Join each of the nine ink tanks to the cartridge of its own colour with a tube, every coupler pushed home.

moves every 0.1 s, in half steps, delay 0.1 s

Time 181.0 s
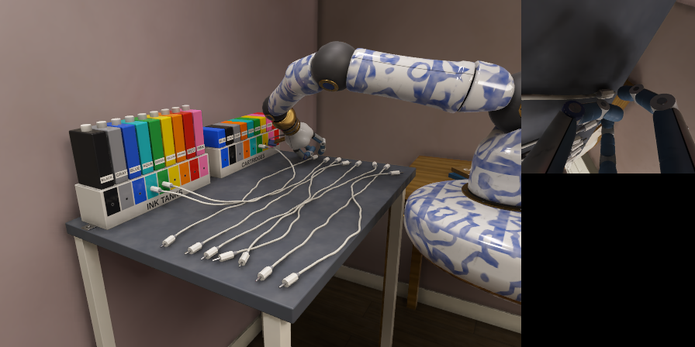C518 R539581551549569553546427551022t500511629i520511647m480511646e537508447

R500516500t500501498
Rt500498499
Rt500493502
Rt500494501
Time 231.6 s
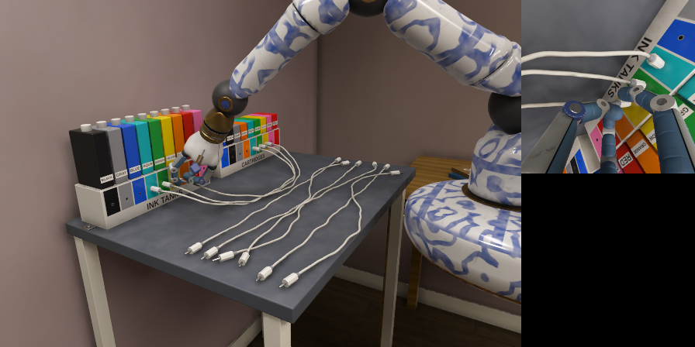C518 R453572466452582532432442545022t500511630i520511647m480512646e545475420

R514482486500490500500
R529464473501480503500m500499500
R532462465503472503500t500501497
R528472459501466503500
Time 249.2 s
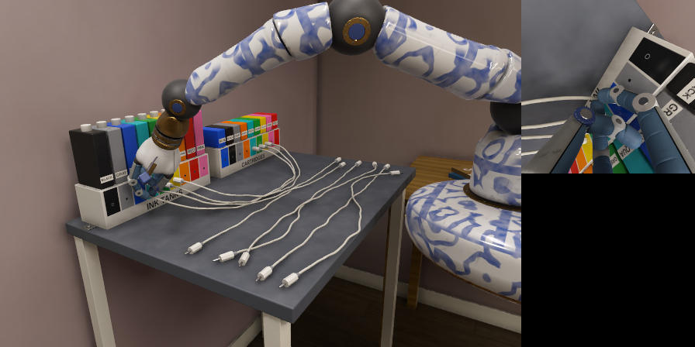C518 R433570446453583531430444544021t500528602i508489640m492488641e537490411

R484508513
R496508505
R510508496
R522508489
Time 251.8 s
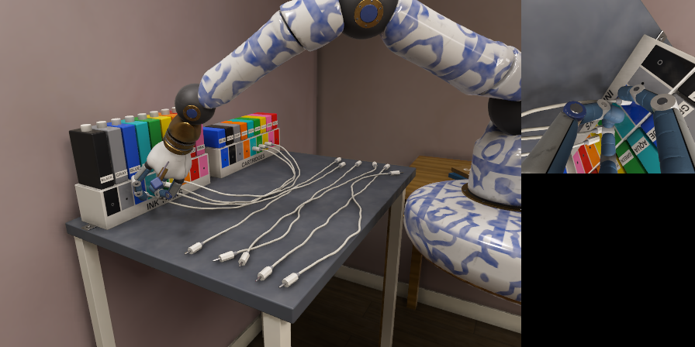C518 R441570443452582532432442545023t500513626i520512646m481511647e543480405

R581468535501524503500
R587474547503532503500
R588480554504536502500t500500501
R587486557504538502500
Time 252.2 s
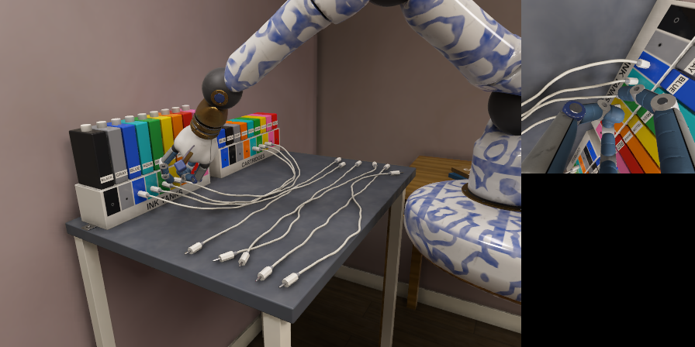C518 R458563451456580541442440556023t500513626i520512646m481511647e551470399

R585490561504538502500t500499501
R584492563504538502500t500499501
R584494563504538500500t500499502
R584494565506538500500
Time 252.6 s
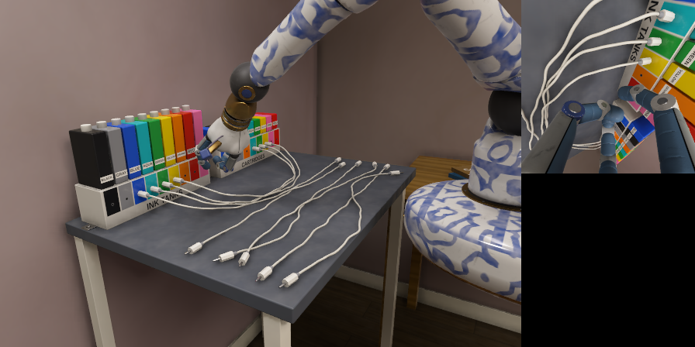C518 R475562462466579551458439567022t500512627i520512646m481511647e554468395

R582496564506538500500
R582496564506538500500t500501498
R581498566504538500500t500501497
R581498566504538500500
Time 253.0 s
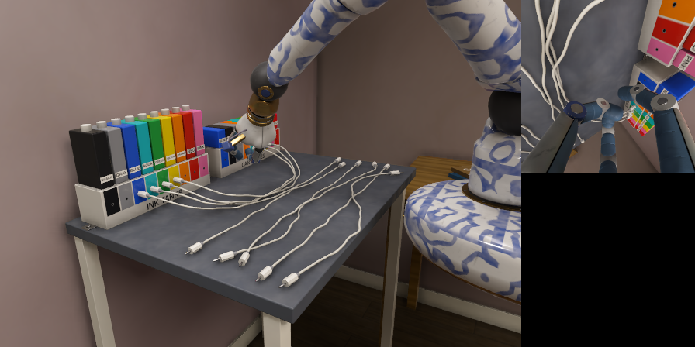C518 R493561476481577561477436573022t500512629i520512646m481511647e555469391

R581500566506538500500
R582500564506538500500
R582498564504536500500
R581500566505536498500
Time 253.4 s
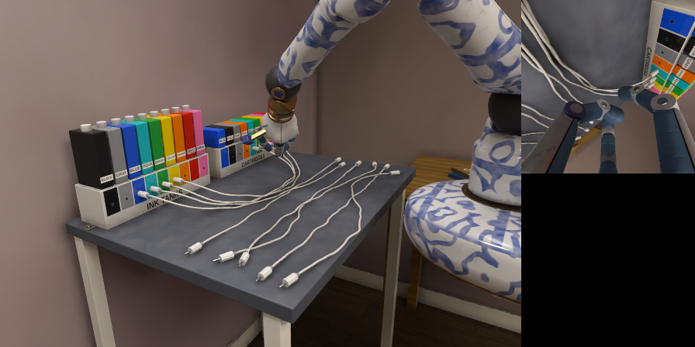C518 R513561492500574567501433574022t500512626i520512646m481511647e551472393

R579502565505536498500
R578502562505536498500
R580502563504536500500t500500501
R581506566505536498500
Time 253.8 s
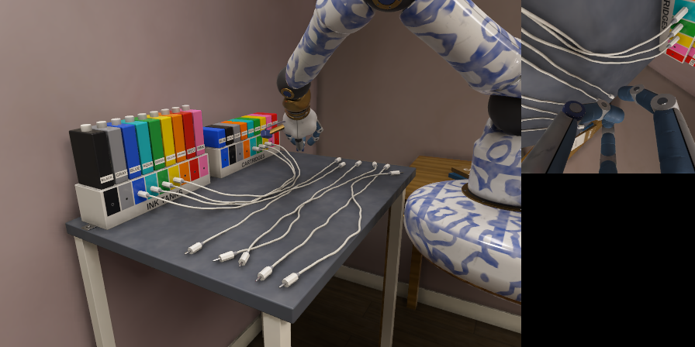C518 R530561506519572567520431569022t500512626i520512646m481511647e546477400

R581508566503536497500t500500501e475526557
R579510565503536497500t500499501e477526562
R578514562503534497500t500499502
R565522553503524497500
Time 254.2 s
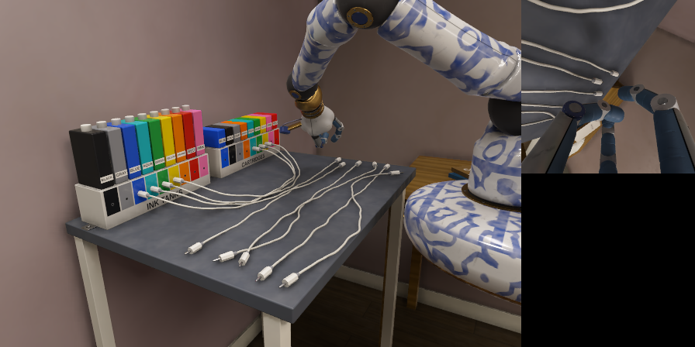C518 R548563520537570561536429560022t500512628i520512646m481511647e540483413

R549530539503514499500
R528520522t500501498
R510508506500502500500t500501497
R501500498
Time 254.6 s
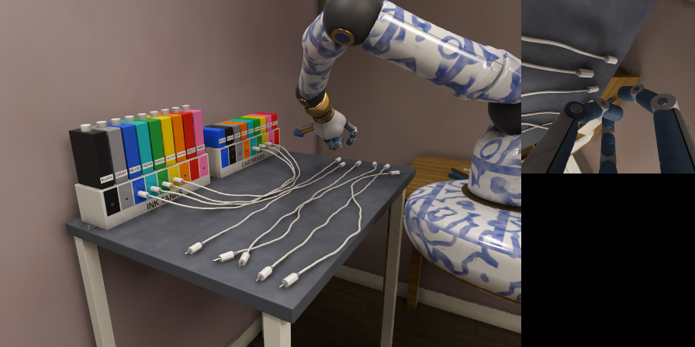C518 R557568527543569558541428556022t500512628i520512646m481511647e538486419

hold
hold
hold
R500522500
R500546500500498500500
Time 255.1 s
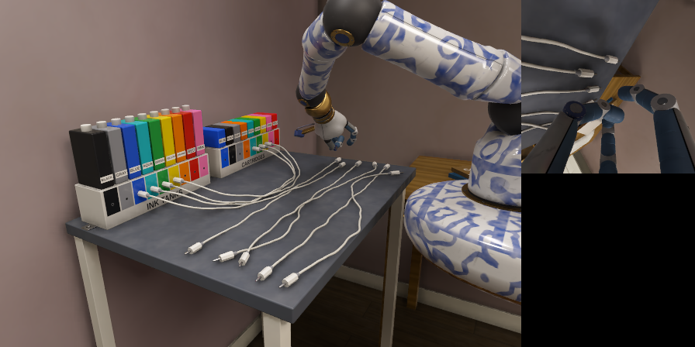C518 R557568527544569558541428556022t500512626i520512646m481511647e538486419

R500562500
R501564498500498500500t500500501
R500552500
R500538500t500500501
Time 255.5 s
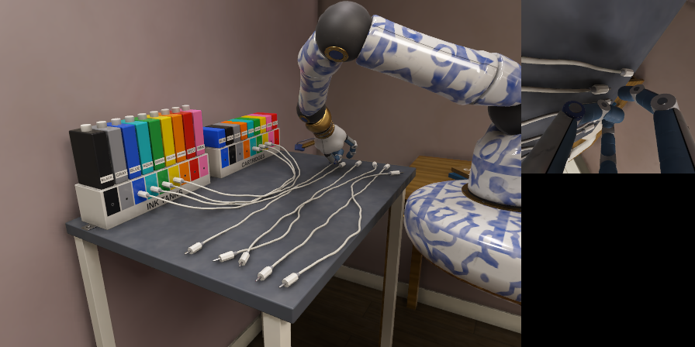C518 R557579527543569558540427556022t500512626i520512646m481511647e535494421

R502520501t500499501
Rt500499502
R502506501
hold
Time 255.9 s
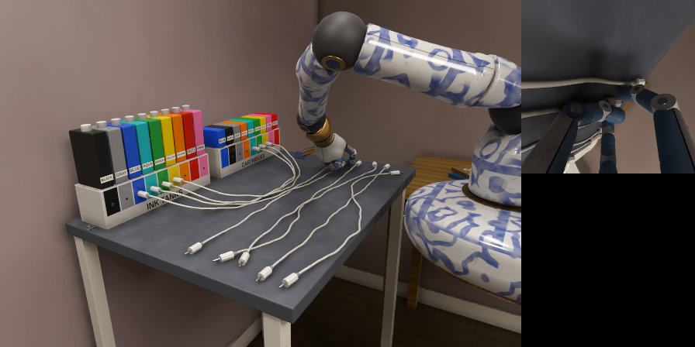C518 R557584527543569558541428556023t500514627i520512646m481511647e534496422

Rt500496500
Rt500490504
Rt500490504
Rt500490504
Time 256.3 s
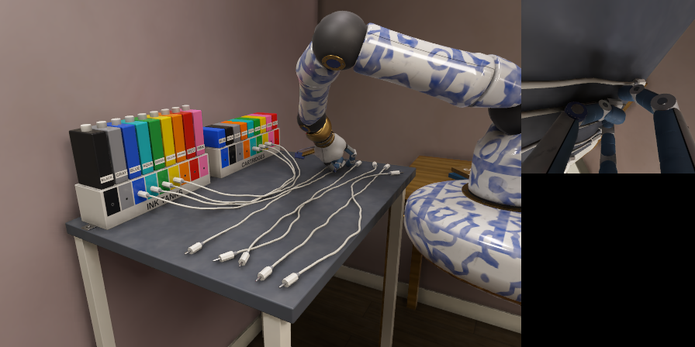C518 R557584527542570558541428556022t500512625i520512646m481511647e535496423

Rt500490503i493496500m506496500
Rt500491503i492496501m508495500
Rt500493502i492495500m509495499
Rt500496500i490494498m510494498
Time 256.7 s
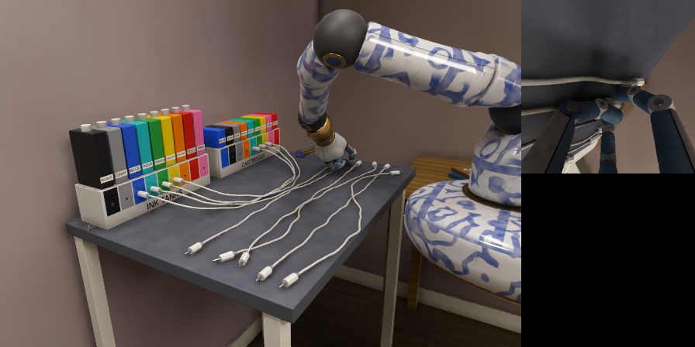C518 R557583527542570558541429557012t500510623i514509647m486508647e535495423

Rt500498498i489493496m511494497
Rt500500498i488494495m512494496
Rt500502500i488494495m513494495
Rt500501504
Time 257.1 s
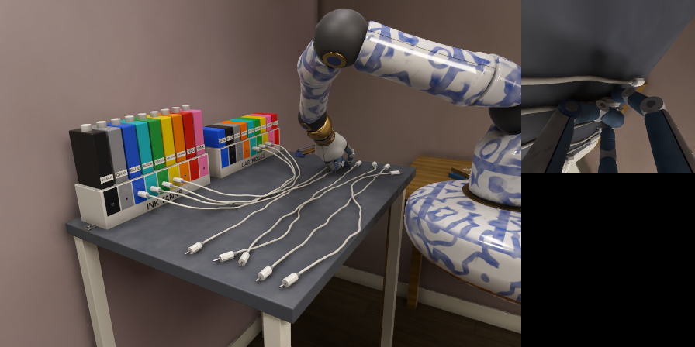C518 R557583527542570558541429557010t500512619i513507648m488507648e535495423

Rt500500506
Rt500499506m512492493
hold
hold
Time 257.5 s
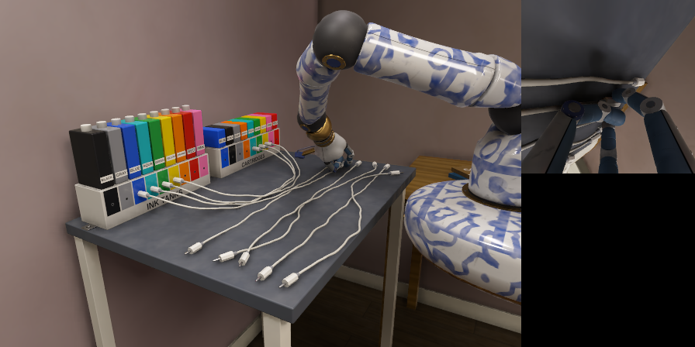C518 R557584527543569558541428556012t500513624i513507649m488508649e535496422

Rt500509489
Rt500516482
hold
hold
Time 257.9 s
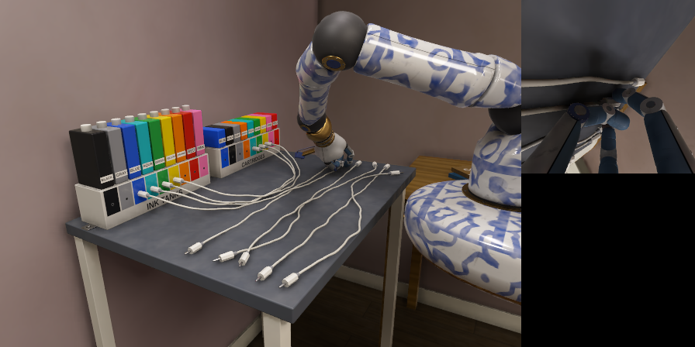C518 R557584527543569559540428556020t500525612i513508649m488508649e534497422

hold
hold
hold
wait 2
R496480498499496502500
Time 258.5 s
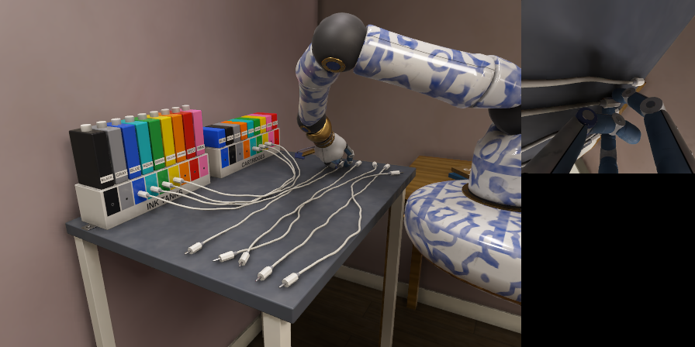C518 R557584527543568559540427556022t500529607i513507649m488507649e534497422

R493454497497490501500
R482436492497478501500i488497495m512496494
R470436490497468503500m512499495
R460444488497464503500
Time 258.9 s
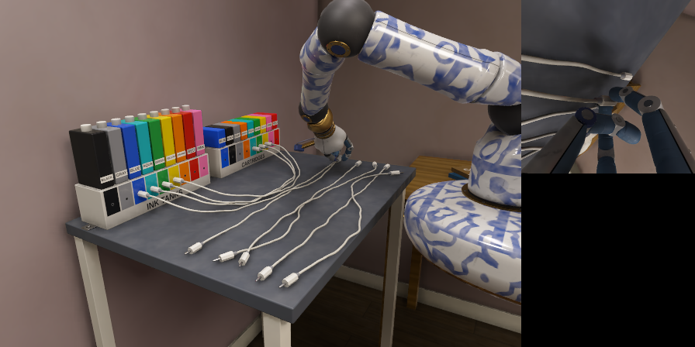C518 R555576526537570561536428560020t500529607i512503648m488502647e537489419

R452456485496462500500
R447466482496462500500
R444474483495462502500
R441480485495462502500
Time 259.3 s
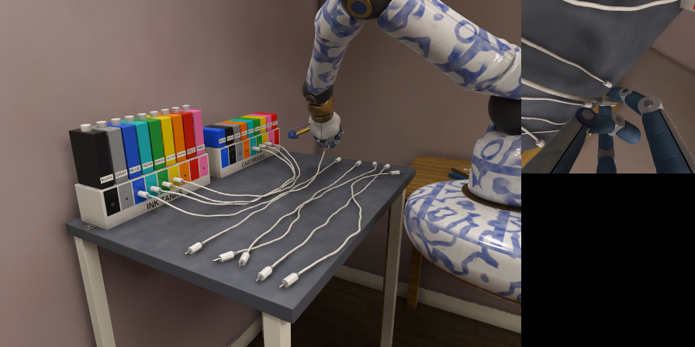C518 R544566523518572567518430569020t500529607i512503648m488502647e545475415

R440484482496462500500
R439488481496462500500
R439492481496462500500
R440494484496462500500
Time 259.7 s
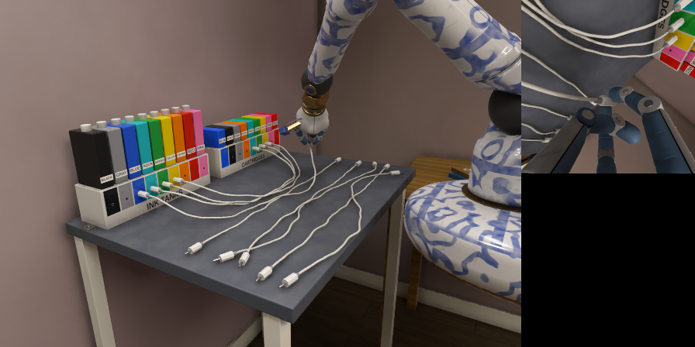C518 R531562519499574567498433574020t500529607i512503648m488502647e552467416

R438496483494460500500
R438496483494462500500
R438496483494462500500
R439498481494462500500
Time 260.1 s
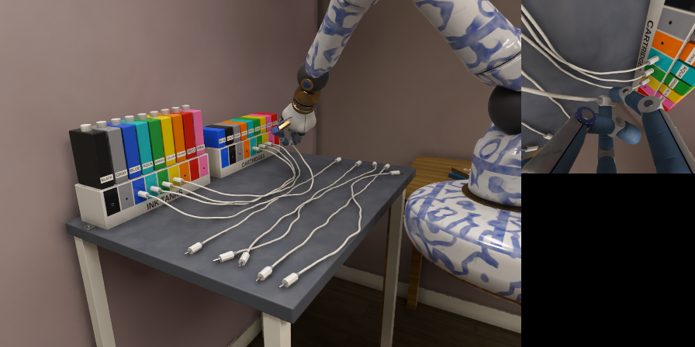C518 R517561515481577562477436573020t500529607i512503648m488502647e559461422

R438500483496460500500
R438502483496460498500
R437504485494462498500
R437508485494462498500
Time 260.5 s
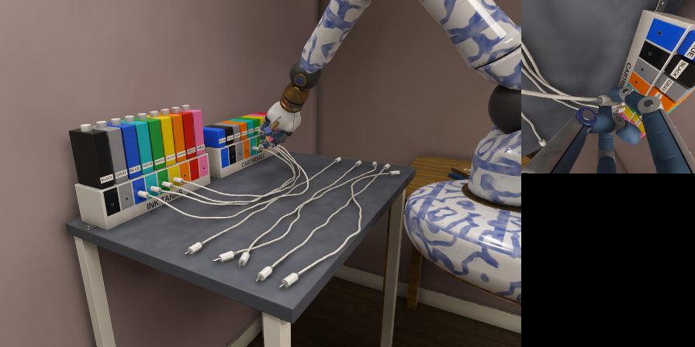C518 R503561511466579552456438565020t500529607i512503648m488502647e564458432

R438512487494462498500
R435520490494462498500
R435528495496464498500
R445538501498474499500
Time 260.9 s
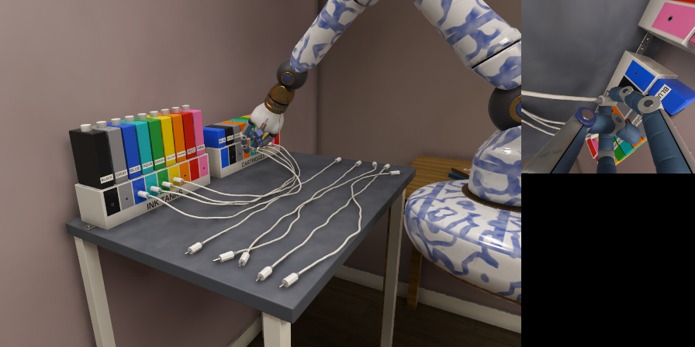C518 R487564508455581537436442550020t500529607i512503648m488502647e567464450

R457542504498486499500
R477530503498494499500
hold
R502502501
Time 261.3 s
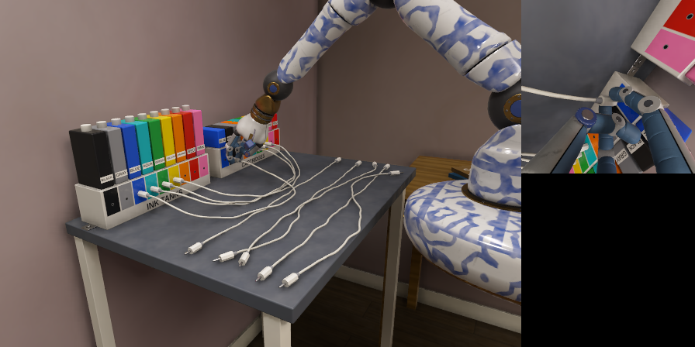C518 R480571509453582532431443544020t500529607i512503648m488502647e564469456

R501502498499500502500
hold
hold
R494500504499496497500
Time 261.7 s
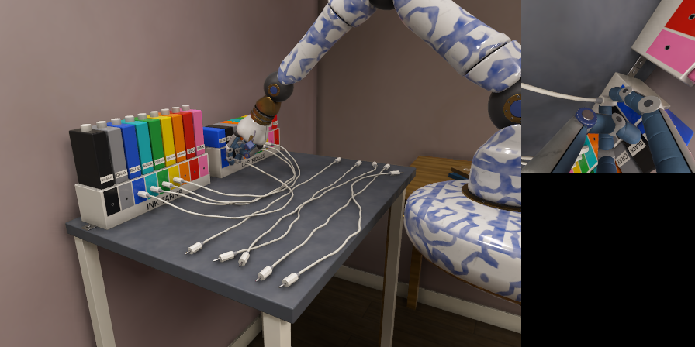C518 R480571508452582532431442544020t500529607i512503648m488502647e565470456

R488500508498494495500
R487500510
R488500508
R489500506
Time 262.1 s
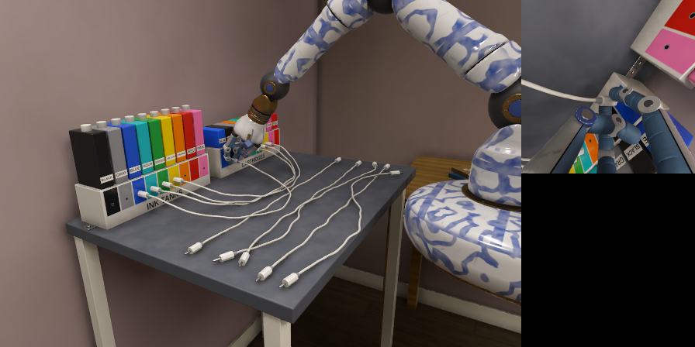C518 R477571510453583530429444543020t500529607i512503648m488502647e564472459

R491500507
hold
hold
hold
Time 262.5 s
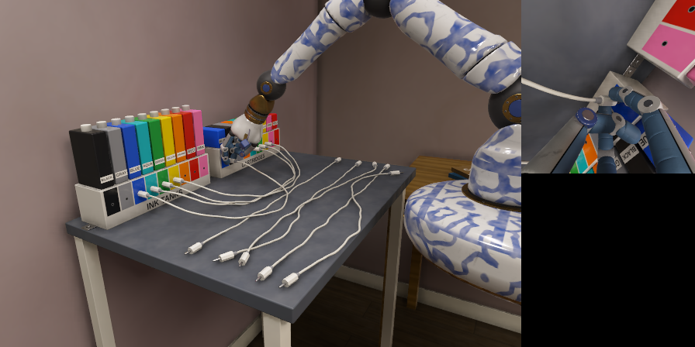C518 R476571511453583530429445543020t500529607i512503648m488502647e564473460

hold
R497498503
R493498506
R491500507
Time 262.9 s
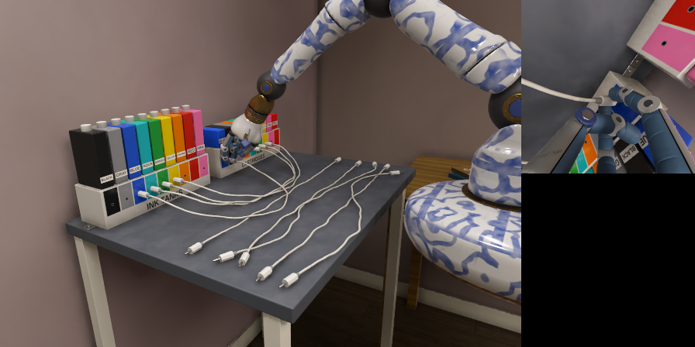C518 R476571511453583530429444543020t500529607i512502648m488501647e564474460

R491500505
R494500504
hold
hold
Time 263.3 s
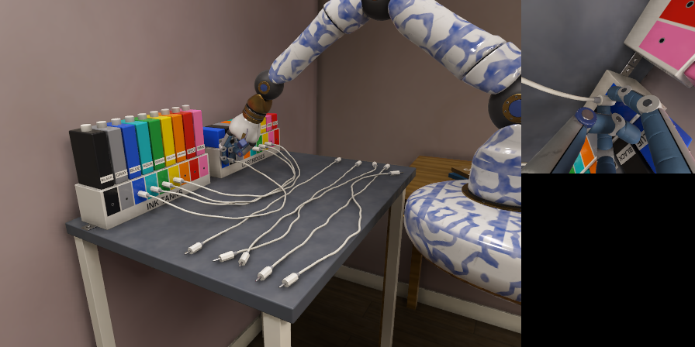C518 R475571512453583530429445543019t500529607i513501647m488500647e563474460

R497500501t500499497i507504500m493504500
hold
Rt500499496i507504499m493505499
Rt500500497i507506500m493506500
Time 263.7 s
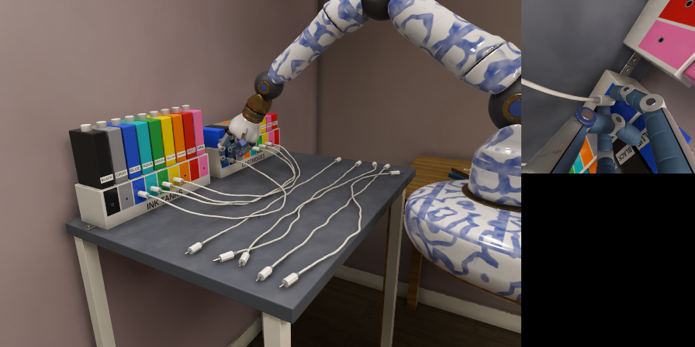C518 R474571512453583530429444543026t500528604i517504647m483503646e563474460

Ri503506500m496506500
Ri500505500m498506501
Rt500500501i499505501m499509502
Ri498506501m499512503
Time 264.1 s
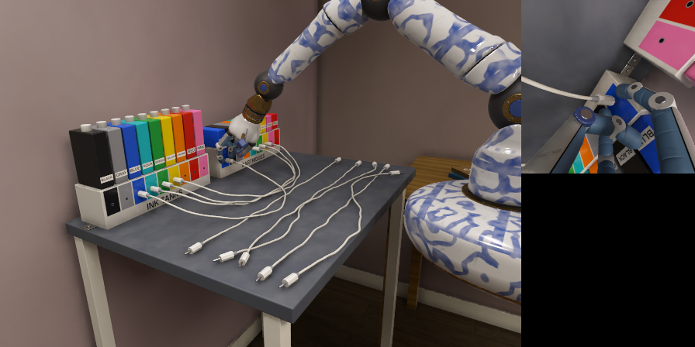C518 R475571512453583530429444543032t500528602i521508647m480507646e563474460

Ri497507501m499514503
Ri497508500m499516502
Ri497507500m499516502
Rm499516502
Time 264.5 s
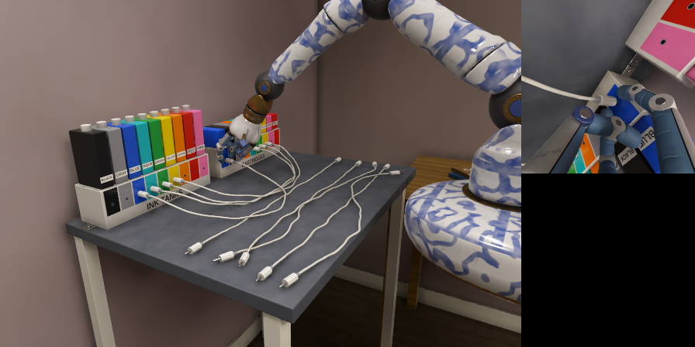C518 R475572511453583529429445543032t500528603i519511647m480510647e563474460

R497496503
R517500490503502503500
R536502476504504506500
R533502479i503494500m498490498
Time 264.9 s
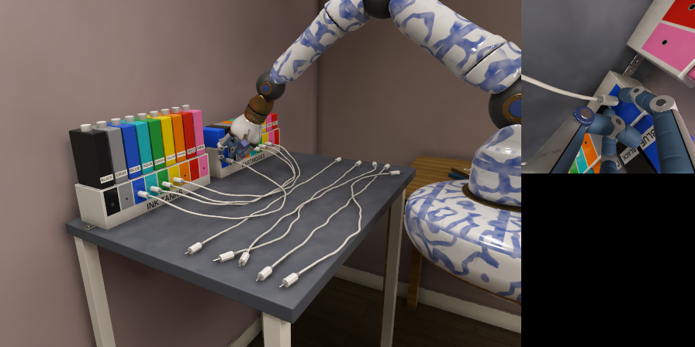C518 R477572511453583530430444544035t500528603i517515647m481517648e564473459

R515500491500502500500i503494500m500486498
Rm501490498
Ri500500499m501499499
Ri492496500m509497500
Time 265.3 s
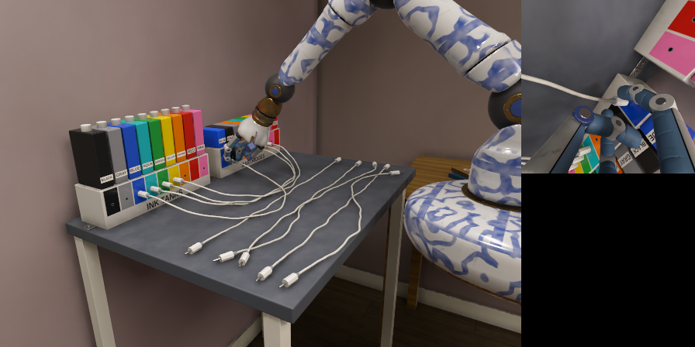C518 R481572508452582532431443544033t500528603i520511647m479510647e565469456

Ri491496500
Ri491495499m509496499
Ri489494496m511494497
Ri492495497
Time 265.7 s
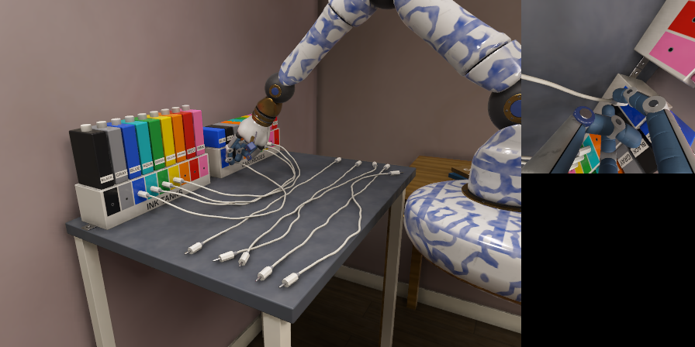C518 R481572508452582532431443544020t500528603i511506647m489507646e565469456

Ri493496498m507496498
Ri491495497m510495496
Rt500500499i488495494m512494494
Ri485495492m514494492
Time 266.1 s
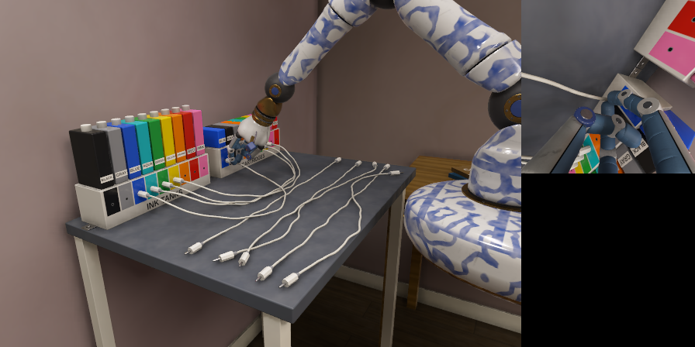C518 R481572508452582532431443544013t500528603i508503646m492503646e565469456

Ri483495490m516494490
Ri482496490m517496490
Rt500500501i482498490m518497490
hold
R499502502
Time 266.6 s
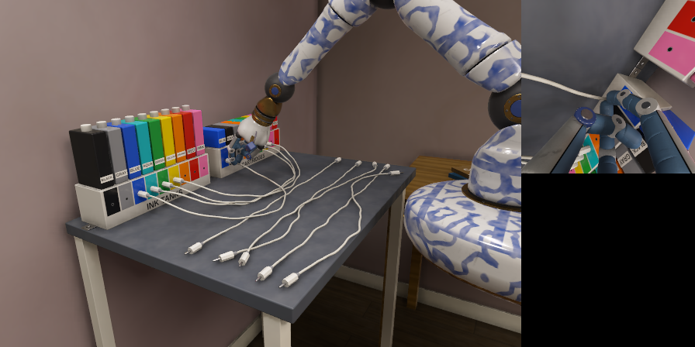C518 R481572508452582532431443544013t500528603i507502646m492502646e565469456

R489500506
R479496513
R471494518
R470494520t500500498i494506498m507507498
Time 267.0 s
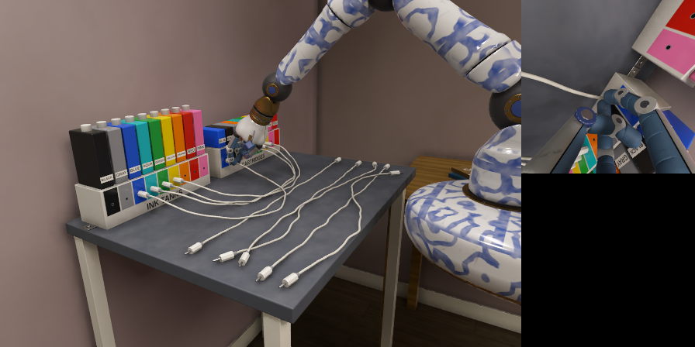C518 R479571509453582531431443545014t500528603i507497644m493496644e564470456

R470494520t500500499i493511499m507511499
R467496521i495512500m505512500
R471498518t500500501i497513502m503513502
R477502514i498514505m501514505
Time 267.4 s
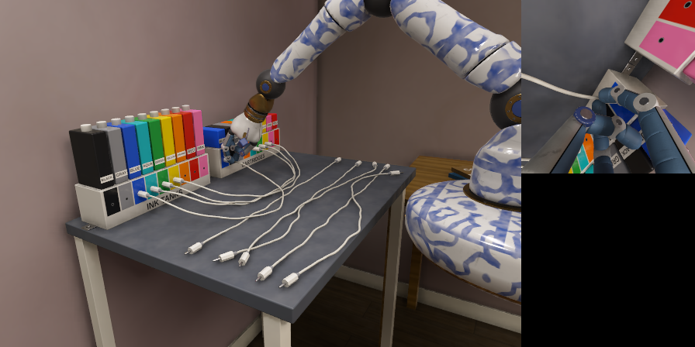C518 R476570511454583531430444545020t500528602i508490640m492490640e563473458

R479504513i498513505m501514506
R483506510
R495508502
R510508491
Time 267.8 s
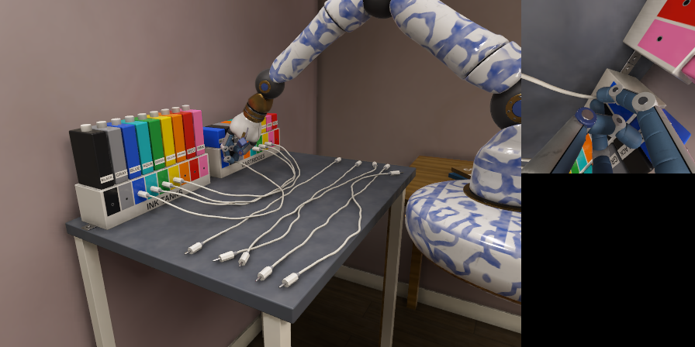C518 R476570511453583531431444545020t500529602i508490641m492490641e563473458

R521508485
R527508481t500499498i494512502m505512502
R521508487t500500499i491510500m509510499
Ri487507497m513506496
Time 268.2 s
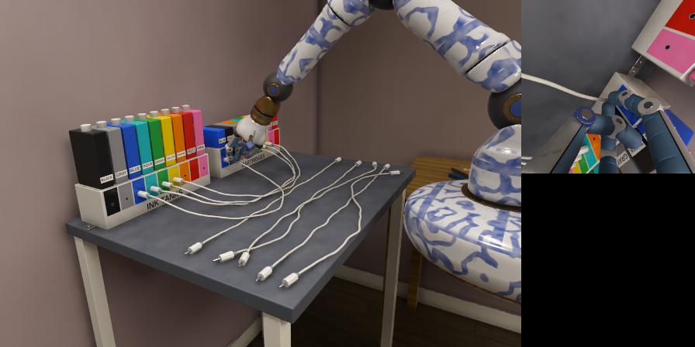C518 R480571508452582532431443544016t500528601i507507647m492507647e564470456

Rt500500501i485499494m517497492
Rt500500501i484493491m516493491
Rt500496509i499503497m501505497
Rt500488521i505508499m496510499
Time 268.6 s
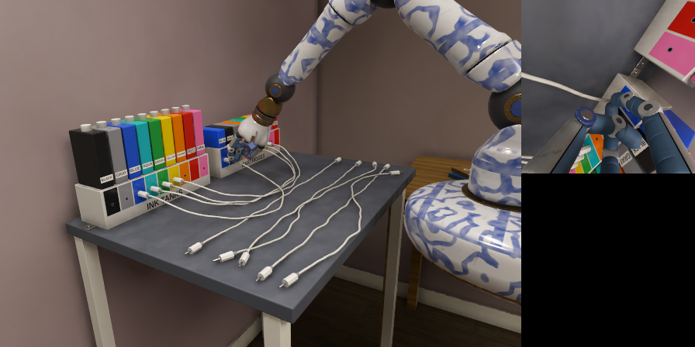C518 R481572508452582532431443544019t500527604i507509647m492510647e565469455

Rt500487520m496510499
Rt500488515i507507500m493507500
Rt500494507i507502501m489506501
Rt500497505i504499502m484505504
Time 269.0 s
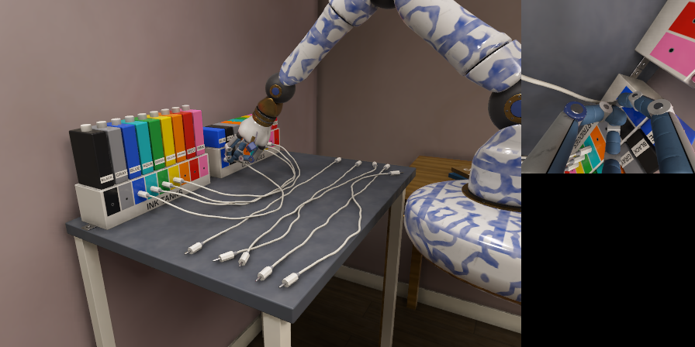C518 R481572508452582532431443544023t500513626i514517647m486519646e565469455

Ri503496501m492497502
Rt500499503i503496500m499494501
Rt500499501i503496499m503493499
Rt500500498
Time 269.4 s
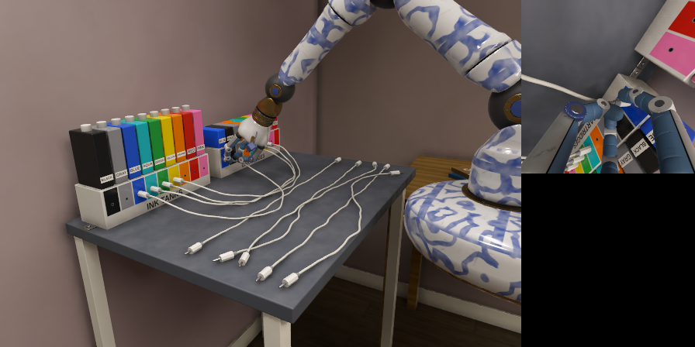C518 R481572508452582532431443544023t500511630i518513647m479515648e565469456

hold
Rt500501497m500498499
hold
R503496499
R521480496501506503500i501500500
R542464493501516503500
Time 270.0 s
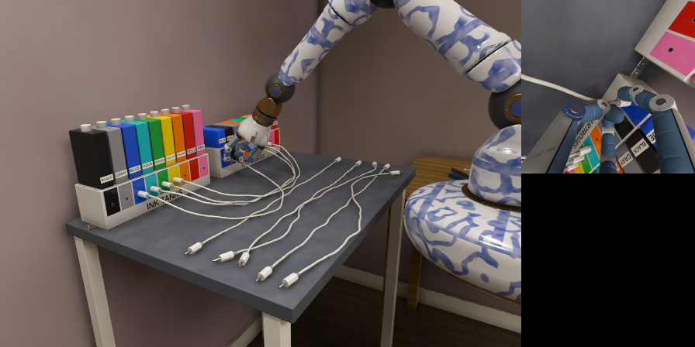C518 R481571508452582532431442545022t500513626i519512647m480511647e566467454

R555462499501526503500t500500501
R559470509504534502500
R560478516504538502500t500499501
R561480521503538503500t500499501
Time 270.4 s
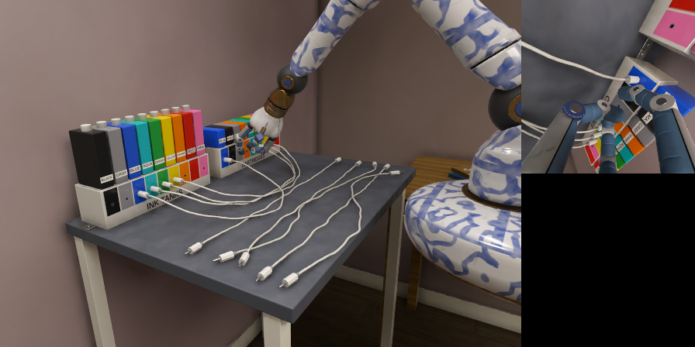C518 R493564509458580542443440556023t500513627i520512647m480511647e566460441

R563486526504538502500t500499502
R562490528504540502500
R560492529506540502500t500500502
R560494529506540500500t500500501
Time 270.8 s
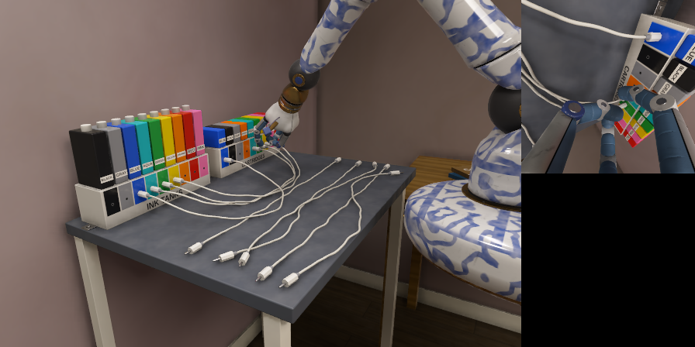C518 R507561514469578554462438569022t500511629i520512647m480511647e563459431

R559496531506540500500t500501498
R559496531506540500500
R559498531506538500500t500501497
R559498531505538498500
